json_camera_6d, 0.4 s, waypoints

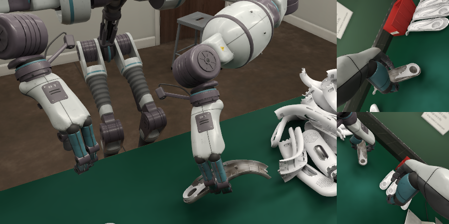R -189 83 670, -1 81 58, 66 45 -60, 50, tips 21 22 153, 30 93 155, 6 93 155. L 113 144 742, 35 78 52, 4 -57 82, 47, tips 22 -23 153, 30 -92 155, 6 -89 155. Camera 655, 1 -81 -58
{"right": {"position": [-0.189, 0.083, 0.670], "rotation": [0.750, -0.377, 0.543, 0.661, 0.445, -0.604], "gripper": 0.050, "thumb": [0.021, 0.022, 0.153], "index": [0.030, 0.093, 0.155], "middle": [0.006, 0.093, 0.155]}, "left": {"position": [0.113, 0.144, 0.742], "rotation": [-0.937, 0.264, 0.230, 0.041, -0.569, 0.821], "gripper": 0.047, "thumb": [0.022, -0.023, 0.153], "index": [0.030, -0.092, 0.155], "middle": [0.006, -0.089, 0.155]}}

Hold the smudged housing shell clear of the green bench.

{"right": {"position": [-0.190, 0.083, 0.671], "rotation": [0.750, -0.377, 0.543, 0.661, 0.445, -0.604], "gripper": 0.051, "thumb": [0.021, 0.022, 0.153], "index": [0.030, 0.093, 0.154], "middle": [0.006, 0.093, 0.155]}, "left": {"position": [0.090, 0.139, 0.732], "rotation": [-0.821, 0.324, 0.469, 0.243, -0.545, 0.802], "gripper": 0.032, "thumb": [0.022, -0.027, 0.153], "index": [0.030, -0.090, 0.154], "middle": [0.006, -0.088, 0.154]}}
